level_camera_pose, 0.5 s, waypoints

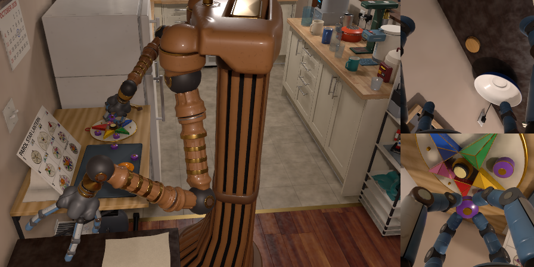R -482 1069 1807, -46 80 38, -63 0 -78, 31, tips 0 -25 177, 25 -1 177, 0 26 178, -25 0 178. L -446 946 883, -53 85 -4, 76 50 41, 195, tips 0 110 179, 110 0 179, 0 -110 179, -110 0 179. Base. Camera 1192, 0 55 84, 100 0 0
R379767702454580538437500422031t500500500i500500500m500500500r500500500 L388737471447585496576550541195t500500500i500500500m500500500r500500500 B500500500

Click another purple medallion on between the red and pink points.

R356776729490599511444504417016t500519489i471501482m500471482r529500482 L389736471
